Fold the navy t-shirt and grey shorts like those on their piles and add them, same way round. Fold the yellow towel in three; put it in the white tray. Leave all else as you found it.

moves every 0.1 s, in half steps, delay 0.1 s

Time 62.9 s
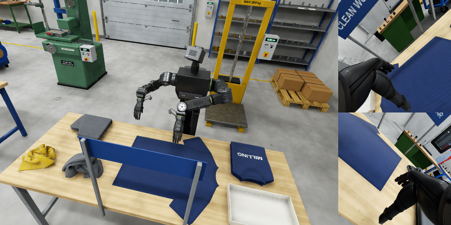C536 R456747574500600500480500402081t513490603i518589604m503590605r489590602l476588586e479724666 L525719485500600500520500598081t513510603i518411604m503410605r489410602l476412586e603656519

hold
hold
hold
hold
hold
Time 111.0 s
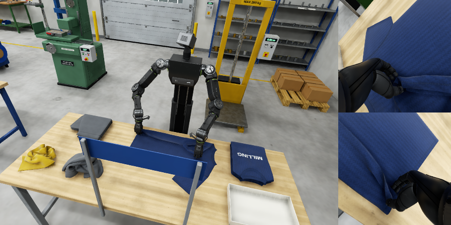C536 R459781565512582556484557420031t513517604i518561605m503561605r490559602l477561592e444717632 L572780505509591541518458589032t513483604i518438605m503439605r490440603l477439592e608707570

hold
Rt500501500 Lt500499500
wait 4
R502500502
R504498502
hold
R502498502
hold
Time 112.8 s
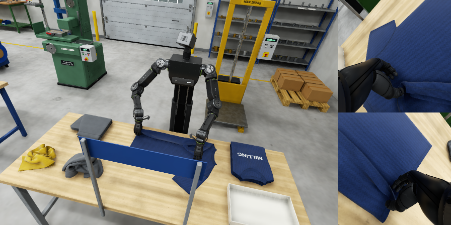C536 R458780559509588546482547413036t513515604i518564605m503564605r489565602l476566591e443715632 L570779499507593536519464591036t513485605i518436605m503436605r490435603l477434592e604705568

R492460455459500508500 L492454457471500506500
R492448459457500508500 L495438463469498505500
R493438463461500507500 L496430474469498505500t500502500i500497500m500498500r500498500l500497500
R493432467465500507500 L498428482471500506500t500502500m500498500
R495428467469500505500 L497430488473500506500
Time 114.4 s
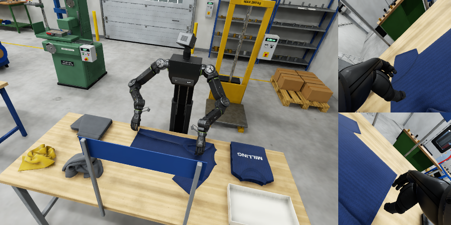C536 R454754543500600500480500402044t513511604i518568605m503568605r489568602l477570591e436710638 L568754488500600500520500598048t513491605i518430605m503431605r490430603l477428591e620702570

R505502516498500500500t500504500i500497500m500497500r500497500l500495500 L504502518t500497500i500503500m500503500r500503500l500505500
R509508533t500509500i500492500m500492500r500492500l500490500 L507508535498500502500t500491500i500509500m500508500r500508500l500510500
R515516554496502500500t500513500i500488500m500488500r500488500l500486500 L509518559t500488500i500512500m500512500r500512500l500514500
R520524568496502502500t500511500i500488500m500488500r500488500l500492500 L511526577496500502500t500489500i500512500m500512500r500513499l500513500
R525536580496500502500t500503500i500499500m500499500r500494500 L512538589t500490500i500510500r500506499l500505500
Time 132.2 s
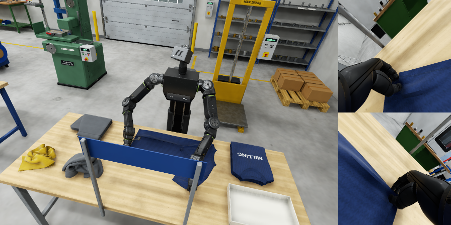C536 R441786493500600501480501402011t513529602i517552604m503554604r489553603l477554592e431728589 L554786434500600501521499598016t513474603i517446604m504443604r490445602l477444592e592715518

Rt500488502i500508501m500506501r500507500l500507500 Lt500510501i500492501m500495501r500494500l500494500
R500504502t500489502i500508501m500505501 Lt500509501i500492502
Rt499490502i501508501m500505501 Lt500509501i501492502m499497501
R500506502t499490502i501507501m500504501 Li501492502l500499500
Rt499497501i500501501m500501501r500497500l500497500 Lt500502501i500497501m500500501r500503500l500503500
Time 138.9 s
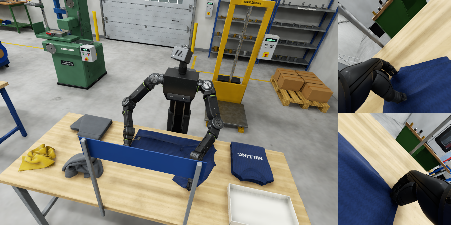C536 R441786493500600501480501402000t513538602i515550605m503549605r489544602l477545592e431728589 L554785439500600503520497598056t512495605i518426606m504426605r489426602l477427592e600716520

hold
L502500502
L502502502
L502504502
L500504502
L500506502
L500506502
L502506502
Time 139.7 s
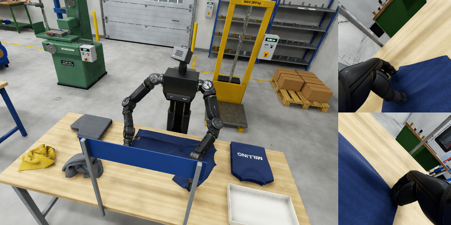C536 R441786493500600501480501402000t513538602i515550605m503549605r489544602l477545592e431728589 L554786439500600503520497598056t512495605i518426606m504426605r489426602l477427592e599717520

L502506502
L502506504t500499500r500504500l500501500
Lt500492500i500503500m500502500r500506500l500503500
Lt501485499i500507500m500504500
Lt501481498i500510500m500506500l500502500
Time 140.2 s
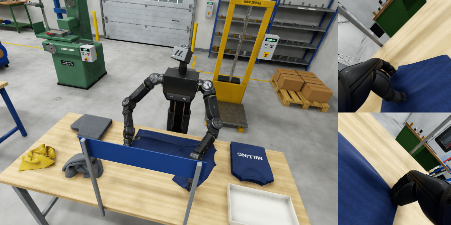C536 R441786493500600501480501402000t513538602i515550605m503549605r489544602l477545592e431728589 L554786439500600502520498598051t513490605i517427605m504427605r489430602l477429592e599717520

Lt501484497i500512499m500508499r500504500l500504500
Li500510499m500508499r500507500l500506500
Lt500496499i500508499m500507499r500508500l500508500
Lt500501501i500504500m500504500r500507500l500507500
L502504502t500503501l500504500
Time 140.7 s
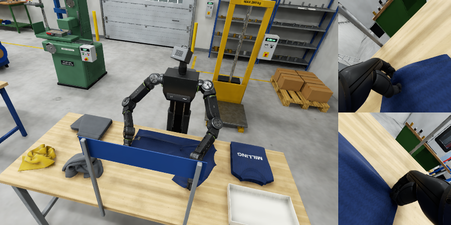C536 R441786493500600501480501402000t513538602i515550605m503549605r489544602l477545592e431728589 L554786439500600502520498598021t514472602i517440604m504438604r489439602l477438592e599717520

Lt499506502i500500501m500500501r501500500l500499500
Lt499506502i500498501m500498501r501500500l500499500
Lt500498500i500502500m500500501r500502500l500502500
Lt501489497i500505499m500502500r500503500l500504500
Lt501490498r500503500
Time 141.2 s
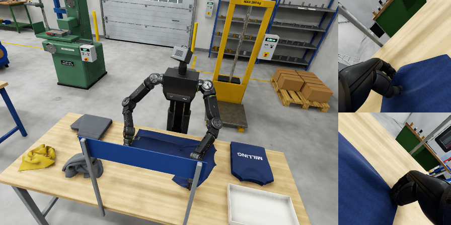C536 R441786493500600501480501402000t513538602i515550605m503549605r489544602l477545592e431728589 L554786439500600502520498598023t513476604i517441605m504439605r490442602l477440592e598717520

L502504504t501489497i500506499m500503499
Lt500491497i500506499m500504499r500502500l500502500
Lt500492497i500506499
Li500505499m500503500r500502500l500502500
Lt500496499m500502500r500502500l500502500
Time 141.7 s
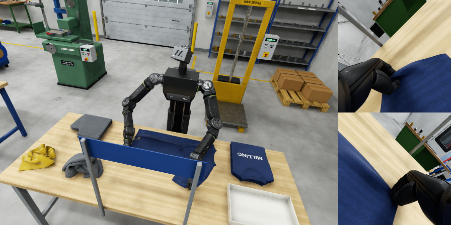C536 R441786493500600501480501402000t513538602i515550605m503549605r489544602l477545592e431728589 L554787439500600503520497598003t514463600i517449603m504445603r490446602l477444592e598717520

L502504504t500496499i500504499m500502500r500502500l500502500
Lm500502500r500502500l500502500
Lt501495498i500504499m500502500r500502500l500502500
Li500505499
Lm500502500
Lt500494498r500501500l500501500
hold
Li499505499r500501500
Li499506499m500502500l500501500
L502504502r500501500
L502504502t501493497l500501500
Lt501492497i500506498m500502499r500502500l500501500
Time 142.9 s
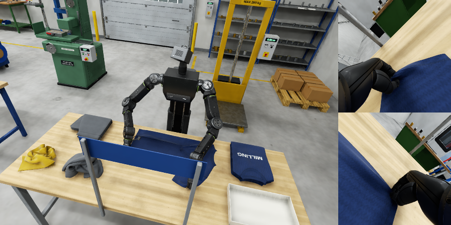C536 R441786493500600501480501402000t513538602i515550605m503549605r489544602l477545592e431728589 L554786439500600502520498598000t514462601i517450604m504449604r490451602l477449592e598717520

hold
Li500507498
Lm500502500l500501500
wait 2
R502496502 L501494506500500500500t501491497
R502492502498500500500 L503482508498500500500
R502486504496500502500 L505462514494500501500r500501500
R501482508492500501500 L506446519492500501500i500509497m500503499l500501500
R503476512492500501500 L508434527490500501500t501491496
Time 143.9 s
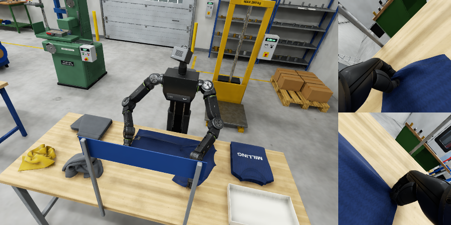C536 R441785493500600500480500402000t513538602i515550605m503549605r489544602l477545592e430728590 L554784440500600501520499598000t514462602i518449605m503449604r490452602l477451592e604716521

R503474516490500501500 L509428533490500501500r500501500
R503474516490500503500 L511426537488500503500
R504476518488500503500 L510426543488500503500
R506476521488500503500 L512430549488500503500
R506476523488500503500 L515432558488500503500
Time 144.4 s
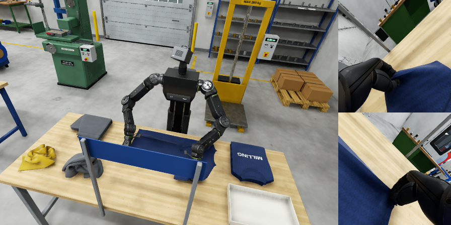C536 R442781496498600493480492402000t513538602i515550605m503548605r489544602l477545592e428727595 L556770446499600493520507598000t514462602i518449605m503450604r490453602l477451592e616715524

R506478527488500503500 L517436562488500503500e564482526
R508480529488500503500 L516440566488500503500
R508484529486500503500 L516450570488500503500
R508486529486500503500 L516458572488500503500
R507488531484500503500 L518464574488500503500
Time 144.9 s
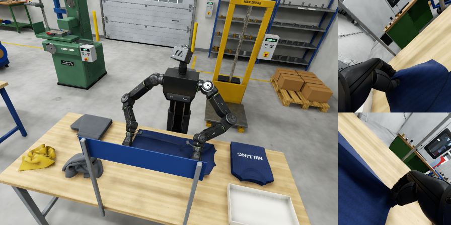C536 R443777500496599484480483403000t513538602i515550605m503548605r489544602l477545592e427727603 L559758458497599484520516597000t514462602i518449605m503450604r490453602l477451592e629712530

R507490533484500503500 L519468576488500503500
R507490533484500503500 L519472580488500503500
R509492533484500503500m501491496 L521474582488500503500
R509494533484500503500 L519480580490500503500
R507496531486500503500 L517486576490500503500
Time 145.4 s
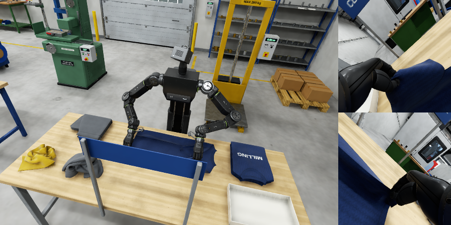C536 R444775506495596473480473406000t513538602i515550605m504548605r489544602l477545592e427727612 L562752472495597475519525595000t514461602i518449605m503450604r490453602l477451592e639710539

R508496527488500503500t503524486m500491496r500499500 L515490564
R506498523 L512494551494500501500e524488522
R503498514494500501500i501481492 L507496533
hold
Rl500499500 L501500508
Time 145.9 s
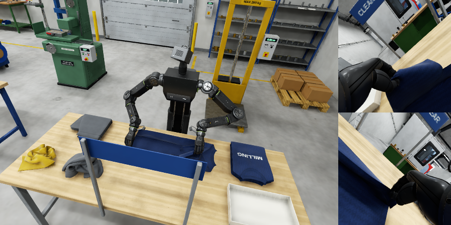C536 R445774510493594467481466408000t515541601i521549605m504546604r489543602l477545592e429728617 L565751482494595470519530593000t514461602i518449605m503450604r490453602l477451592e643708543

Rt502522487m500493497r500499500
Ri492485493l500499500
Rl500499500
Ri495483492m501492496
Ri500480491
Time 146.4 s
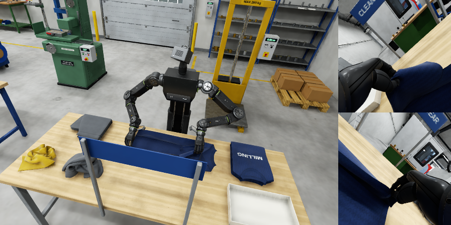C536 R445774510493594466481466408000t511543600i516550606m502547605r489542602l476544592e429728617 L565751483494595470519530593000t514461602i518449605m503450604r490453602l477451592e643708543

hold
hold
hold
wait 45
R501500508498500500500t505519489i499481492m501491496 L503500512498500500500
R503500512496500502500t504515491i499483493m501492496 L506502523496500502500
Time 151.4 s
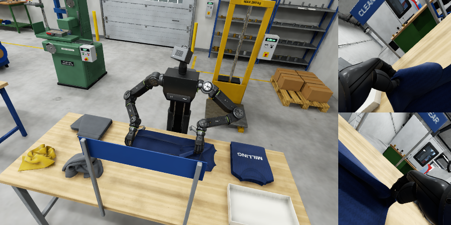C536 R445774510493594467481466408000t512543601i518550606m503547605r489542602l476544592e429728617 L565751483494595470519530593000t514461602i518449605m503450604r490453602l477451592e643708543

R506500521492500501500t503513493i497484494r500499500 L510504541494500501500
R508500527490500503500t502512494i496486495m500493497l500499500e511502531 L515508556492502501500
R509500531488500503500t503511495i499486495 L518514568492502501500
R509502535486500503500t503510495i499487495 L520518574490502501500
R509502535484500503500 L520524574490500503500
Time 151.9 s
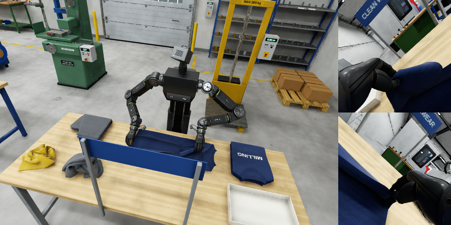C536 R446774514492592461481460410000t512543601i518549606m503547606r489541602l476543592e431729623 L567752491493594466519535592000t514461602i518449605m503450604r490453602l477451592e648707549

R507504535484500503500t503510495 L518526574488500503500
R507504533484500503500 L518528570488500503500
R505506531484500503500t503509496 L516532570490500503500
R506508527486500503500 L516536566490500501500
R506510527486500505500i498488495m501494497 L515540564490500501500
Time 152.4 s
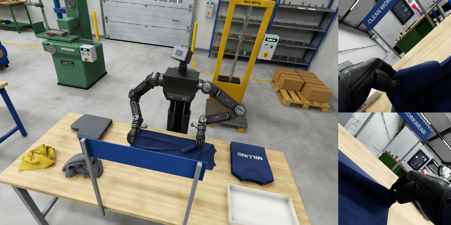C536 R447775520490587452482451415000t512542601i519549606m503547606r489541602l476543592e439732633 L571757505491591459519542589000t514461602i518449605m503450604r490453602l477451592e651708557

R506512525486500505500 L515544562490500501500
R506514525486500505500 L515550560490500503500
R504516522484500503500 L515556558490500503500e500518524
R504518520486500503500 L513560553490500501500
R504520518486500503500 L512562549492500501500
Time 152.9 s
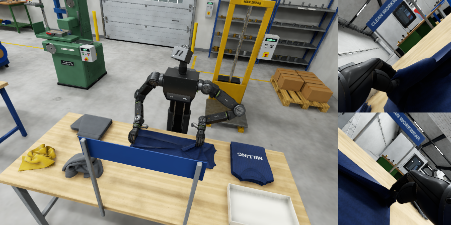C536 R448777524488581443484442420000t512542601i518549606m503547606r489541602l476543592e452737640 L574767516490587453518548586000t514461602i518449605m503450604r490453602l477451592e652711563

R505520516488500503500 L508560543492500501500
R503520514490502501500 L507552535
R503516510492502501500 L506540527496500502500
R501510506 L503526516
hold
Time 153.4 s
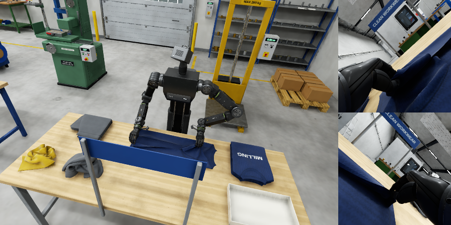C536 R449781526487577437484436425000t512542601i518549606m503547606r489541602l476543592e467742642 L575777523489585449517553583000t514461602i518449605m503450604r490453602l477451592e650716566

hold
L500500502
hold
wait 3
R498500500 L500500498
L500500498498500500500
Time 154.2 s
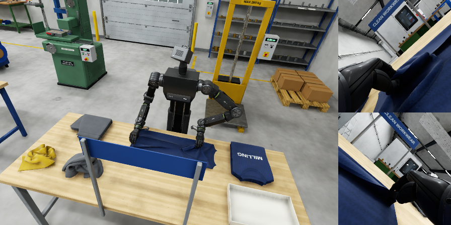C536 R449781526487577437484436425000t512542601i518549606m503547606r489541602l476543592e468742642 L575778523489585449517553583000t514461602i518449605m503450604r490453602l477451592e650716567

hold
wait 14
Ri499488496 Li499509497
Rt502502498i499493497m500499498r500504500l500504500 Lt500497498i499505498m500499500r499497500l500498500
Rt501488502i500503499m500507499r500512501l499511501 Lt499510502i499498500m500494501r500493500l500493500
Rt501478503i499510499m500513500r500515500l499516500 Lt498519503i500492500m500490501r500488500l500488500
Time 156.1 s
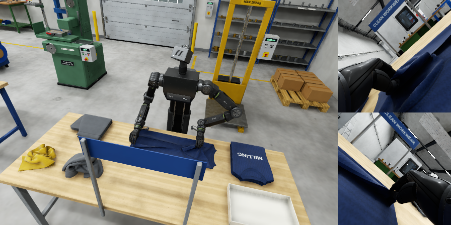C536 R449781526487577437484436425000t512541601i518550606m503547605r489543602l476545592e468742642 L575778523489585448517553583001t514462602i518449605m503449604r489452602l477450592e650716567

Rt501477503i500511500m500513500r500515500l501513500 Lt499520503i500490501r500492500l501491500
Rt500486501m500508500r500509499l501508499 Lt499512501r500492500l500493500
Ri500503500l501505499 Lt500505500i500497500r500496500
Rr500502500
hold
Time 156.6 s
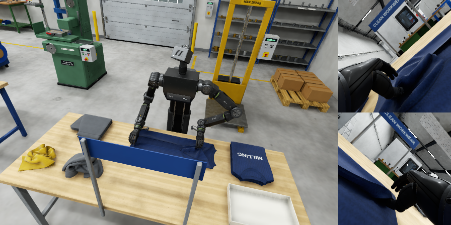C536 R449781526487577437484436425030t513518604i518560605m503561605r489560602l477562592e468742642 L575778523489585448517553583030t513482604i518439605m503440605r490439602l477438592e650716567

hold
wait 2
R501498508506498499500 L501498510504500498500
R502496518510498499500 L502498518506500499500
R504494528518498496500 L503496530512500497500
R505492537527500494500e382438516 L503494538516500495500
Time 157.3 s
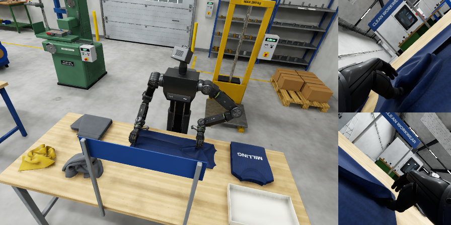C536 R449781528488579440484439422031t513518604i518560605m503561605r489561602l477563591e462739644 L576778525490586450517551584030t513482604i518439605m503440605r490439602l477438592e651715567

R505488535535500493500e358424498 L503488534520502496500
R506484529539500493500e349418477 L502484524525502494500
R506476519543498492500e355416455 L501474512529500494500
R505466510543498492500t500502500i500498500m500498500r500497500l500496500e367418440 L500464502533500493500t500497500i500502500m500503500r500504500l500502500
R504456504545498492500t500504500i500495500m500492500r500494500l500494500 L498456498535500493500t500495500i500505500m500505500r500506500l500504500
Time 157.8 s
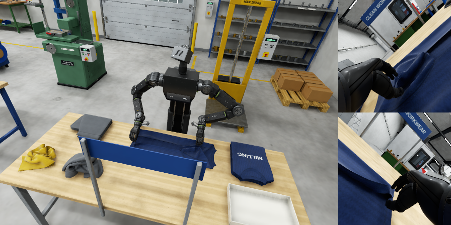C536 R450778533492592461481460410030t513518604i518560605m503561605r489560602l477562591e435725640 L576775530493594465519535592029t513482604i518440605m503440605r490440602l477438592e653710566

R502450500545500492500t500504500m500496500 L498458496531500495500t500495500m500505500r500506500l500504500
R501450490545500492500t500504500i500495500m500495500r500494500l500495500 L498470498522500496500t500496500i500505500m500505500r500505500l500505500
R500456482543500492500t500503500i500495500m500496500 Lt500496500i500505500m500504500l500505500
R498468482531498495500t500503500 L500492500506500499500t500496500m500503500
Rt500503500 Lt500496499
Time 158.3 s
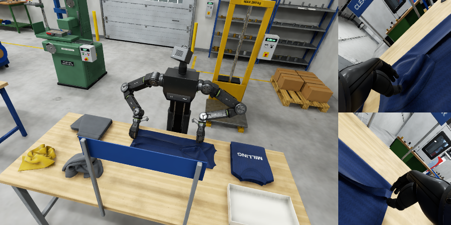C536 R451770532497599488480488403016t513523604i518552605m503552605r489553602l477554591e420714625 L576770530496598479520521596014t513474604i518448605m503448605r490447603l477445592e654706563

Rt500504500 Lt500499500
Rt500503499i500497499m500499500 Lt500496499i500502499m500501499
Rt500501500i500500501 Lt501491497i500505498m500503499
Rt500503500i500499500 Lt500501500i500500501m500500501
R500498498t500509497i500496498m500498499 L500500498i500498501m500499501
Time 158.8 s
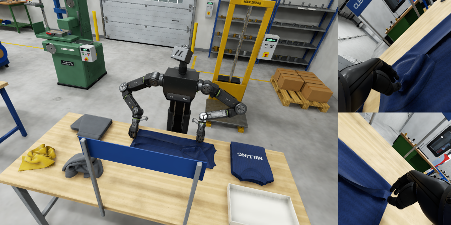C536 R450769532498600491481491402011t513527604i518551606m503551605r489552602l477554591e419713623 L576769530496598480520521596005t513468603i518451604m503450605r490447602l477446592e654706563

R501498488502500500500t500500501i500501499m500501500 L498500482504500500500t499505502
R498500476504502498500 L493500461508500499500
R496506459508502499500m500501501 L489502437514500497500
R495512445510502497500t500498500i500501501 L487506419518500496500
R493522441512500497500 L486510410522500496500
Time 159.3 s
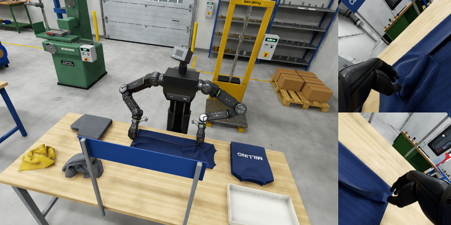C536 R450769527499600495480495402012t513527605i518552605m503552605r489552602l477554591e420717618 L575770522497599486520514597012t513473605i518449605m503448606r490447602l477446592e653707559

R493530441514500497500 L485516414524500496500
R494544451512500497500 L486532431524500496500e472516453
R495558463512500497500 L488548449522500496500e469524463
R498562478 L493558467518500498500e472526473
R497556486506500499500 L496556480512500497500
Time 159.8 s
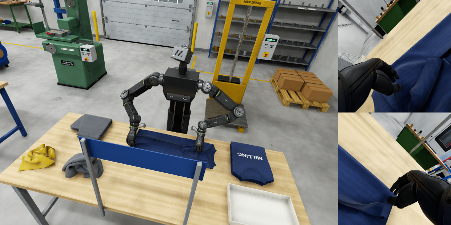C536 R449778517501600504480504402012t513527604i518552605m503551605r489552602l477554591e425725609 L572777509500600502520498598012t513473605i518448605m503448606r490447602l477446592e647711552

R499538494 L499540492
R500520498502500500500 L500522498
hold
hold
hold
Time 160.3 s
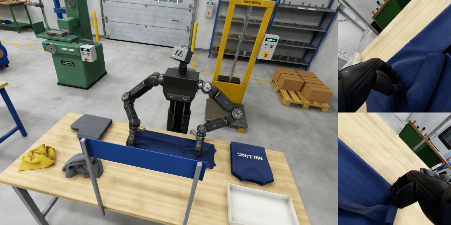C536 R449783516501600505480506402012t513527604i518552605m503551605r489552602l477554591e426727607 L572783508501600505520495598012t513473605i518448605m503448606r490447602l477446592e645713551

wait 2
R500500502 L500500502
R500502502 L500502502
hold
R500502502 L500502502
R500502502 L500502502
R502502504t500497500i500503500m500503500r500503500l500502500 Lt500503500i500497500m500497500r500498500l500498500
R501502506 L502502504
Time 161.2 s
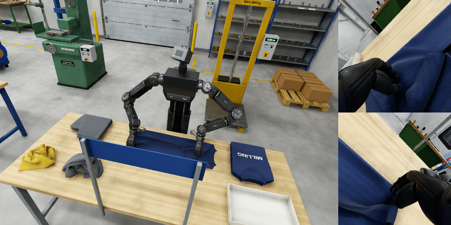C536 R448784516501600505480506402012t513527604i518552605m503552605r489552602l477554591e427727607 L572783508501600505520495598012t513473605i518448605m503448606r490447602l477446592e645714551

R501502508t500495500i500505500m500505500r500505500l500505500 L503502508t500505500i500495500m500495500r500496500l500496500
R501502508 L503502510r500496500l500496500
R501502510t500496500i500504500m500505500r500504500l500505500 L503502510t500504500i500496500m500496500r500496500l500495500
R503500510t500497500i500503500r500503500 L501502510t500504500i500497500m500496500r500496500
R503500510t500496500i500504500m500504500r500504500l500504500 L501502510t500504500i500496500m500496500r500496500l500496500
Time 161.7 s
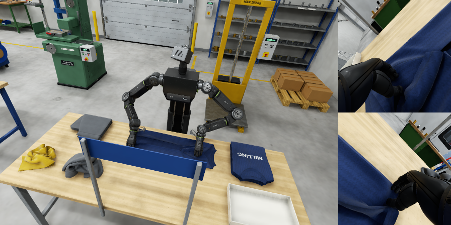C536 R449785518501600505480505402024t513521604i518558605m503558605r489559602l476561591e427727608 L572784509501600505520495598024t512479605i518442605m503442605r490442603l477440592e645714552

R503502510t500496500i500504500m500504500r500504500l500504500 L501502510t500504500i500496500m500496500r500496500l500496500
R503502510t500495500i500504500m500504500r500504500l500504500 L503502510t500504500i500496500m500496500r500496500l500496500
R503502510t500495500i500504500m500504500r500504500l500504500 L503502510t500505500i500496500m500496500r500496500l500496500
R503502510t500496500i500504500m500504500r500504500l501503500 L503502510i500496500m500496500r500496500l500497500
R501502510t500495500i500505500m500505500r500504500l501504500 L503502510t500505500i500496500m500496500r500496500l500496500
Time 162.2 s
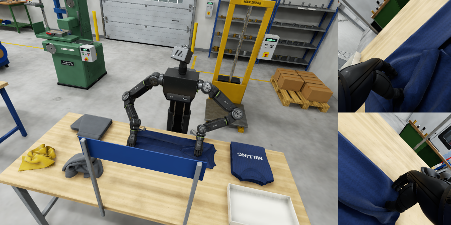C536 R449785519501600505480505402037t512515604i518564605m503564605r489565603l476567592e426727610 L573784511501600505520495598037t512485605i518436605m503436605r489435603l477434592e646714552

R501502510t500496500i500505500m501505500r500504500 L503502510i500496500m500496500r500496500l500496500
R501502510t500495500i500506500m501506500r500504500l500504500 L503500510t500505500i500495500m500495500r500495500l500496500
R501500510t500496500i500506500m501506500r500504500l500504500 L501500510m500495500l500497500
R503500510t500495500i500508500m500507500r500504500l500505500 L501500510t501505500i500494500m500493500r500495500l500496500
R503500510t500496500m500507500r500504500l500501500 L501500510t501504500l500496499
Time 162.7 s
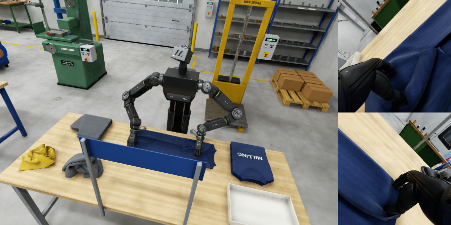C536 R449785521501600505480505402051t512508604i518571605m504572605r489571603l477573592e426726611 L573784512501600505520495598050t512491605i518429605m503429605r489429603l477427592e646713553

R501500510t500495500i500508499m500508499r500505500l500503499 L503502510t500506500i500494500m500493500r500495500l500496499
R501500510t500495500i500507499m500507499r500504500l500504499 L503502510t500505500i500494500m500494500l500496499
R501502510t500495500i500507499m500507500r500504500l500506498 L501502510t500505500i500493500m500492499r500495500l500496499
R503500510t500495500i500506500m500506500r500504500 L501500510t500505500i500493499m500492499r500496500l500497499
R503500510t500495500i500505500m500506500r500504500l500503499 L501500510t500505500i500493499m501492499r500495499l500496498
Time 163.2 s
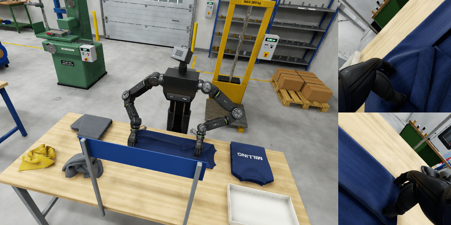C536 R450785523501600505480505402068t512501604i518582604m504582604r489578603l477579590e426726612 L574785514501600504520495598066t513499605i518420605m503420605r489422603l477421590e647713554

R503500510t500495500i500504500m500506500r500505500l500504498 L503500510502500500500t500506500i500493499m501492500r500495499l500496498
R501500508t500496500i500504499m500506500r500504500 L503502510i500494499m500494500r500496500l500496498
R501500508t501495500i500504499m500507500r500505500l500504498 Lt500505500i500494499m500493500r500495500l500495497
R501500510 L501502508
R501500510t500495499i500503499m499506500r500505500l499505497 L501500508t500504499i500496498m500494500r500495500l499495497
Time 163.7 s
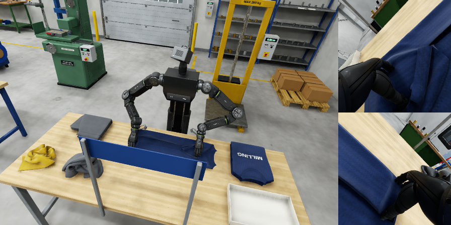C536 R450785524501600505480505402081t513493604i518589604m504590605r489586603l477584588e426725614 L574785516501600505520495598081t512507604i518409604m504410604r489414602l477417588e647713554

R501500510i500500501m499505500 L501500510i500501500
R501500508 L501500508i500502501
Ri500498501m500501500
Li500502501m499500500
Rm500498501
